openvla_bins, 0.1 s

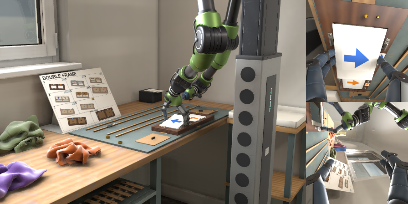R 143 -69 2015, -52 -14 -84, 39 -92 -9, 112, tips 0 -65 145, 12 64 147, -12 64 147. L 110 89 1796, 13 91 39, -82 -13 56, 96, tips 0 57 146, 12 -56 147, -12 -56 147. Base. Camera 508, 0 -98 -21

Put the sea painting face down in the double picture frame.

128 128 128 128 128 128 228 128 128 128 128 128 128 128 128 128 128 128 128 128 128 128 162 128 129 128 128 128 128 128 127 127 128 128 128
